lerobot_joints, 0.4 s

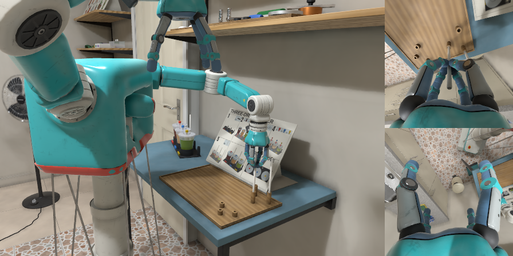R joints 111 92 -65 112 129 -115 -3, 302 -348 527, 0 0 -100, 54 84 0, 126, tips 0 -73 123, 72 0 123, 0 72 123, -72 0 123. L joints 79 35 -79 81 -93 80 122, 500 120 159, -1 -1 -100, 49 87 -1, 3, tips 0 9 123, 8 0 123, 0 -8 122, -9 0 122. Torso joints 575. Base. Camera 374 -874 549, -10 96 -25, 99 10 0
{"right_j1.pos": 111.0, "right_j2.pos": 92.1, "right_j3.pos": -64.9, "right_j4.pos": 112.1, "right_j5.pos": 129.0, "right_j6.pos": -114.9, "right_j7.pos": -2.9, "right_grip.pos": 100, "right_thumb_x.pos": 0.0, "right_thumb_y.pos": -72.6, "right_thumb_z.pos": 123.2, "right_index_x.pos": 72.4, "right_index_y.pos": 0.0, "right_index_z.pos": 123.3, "right_middle_x.pos": 0.0, "right_middle_y.pos": 72.4, "right_middle_z.pos": 123.3, "right_ring_x.pos": -72.4, "right_ring_y.pos": 0.0, "right_ring_z.pos": 123.3, "left_j1.pos": 78.7, "left_j2.pos": 34.6, "left_j3.pos": -79.2, "left_j4.pos": 80.8, "left_j5.pos": -93.0, "left_j6.pos": 80.3, "left_j7.pos": 121.9, "left_grip.pos": 3, "left_thumb_x.pos": 0.0, "left_thumb_y.pos": 9.2, "left_thumb_z.pos": 122.6, "left_index_x.pos": 8.3, "left_index_y.pos": 0.0, "left_index_z.pos": 122.6, "left_middle_x.pos": 0.0, "left_middle_y.pos": -7.7, "left_middle_z.pos": 122.3, "left_ring_x.pos": -8.6, "left_ring_y.pos": 0.0, "left_ring_z.pos": 122.4, "t1.pos": 574.5, "forward.pos": 0.0, "left.pos": 0.0, "turn_left.pos": 0.0}

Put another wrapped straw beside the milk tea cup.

{"right_j1.pos": 111.1, "right_j2.pos": 92.1, "right_j3.pos": -64.9, "right_j4.pos": 112.2, "right_j5.pos": 129.1, "right_j6.pos": -114.9, "right_j7.pos": -2.8, "right_grip.pos": 100, "right_thumb_x.pos": 0.0, "right_thumb_y.pos": -72.5, "right_thumb_z.pos": 123.2, "right_index_x.pos": 72.3, "right_index_y.pos": 0.0, "right_index_z.pos": 123.3, "right_middle_x.pos": 0.0, "right_middle_y.pos": 72.3, "right_middle_z.pos": 123.3, "right_ring_x.pos": -72.3, "right_ring_y.pos": 0.0, "right_ring_z.pos": 123.3, "left_j1.pos": 83.1, "left_j2.pos": 39.3, "left_j3.pos": -76.1, "left_j4.pos": 85.2, "left_j5.pos": -88.6, "left_j6.pos": 85.5, "left_j7.pos": 122.5, "left_grip.pos": 0, "left_thumb_x.pos": 0.0, "left_thumb_y.pos": -17.8, "left_thumb_z.pos": 99.6, "left_index_x.pos": -26.9, "left_index_y.pos": 0.0, "left_index_z.pos": 87.5, "left_middle_x.pos": 0.0, "left_middle_y.pos": 27.1, "left_middle_z.pos": 88.5, "left_ring_x.pos": 25.8, "left_ring_y.pos": 0.0, "left_ring_z.pos": 88.9, "t1.pos": 574.6, "forward.pos": 0.0, "left.pos": 0.1, "turn_left.pos": 0.0}
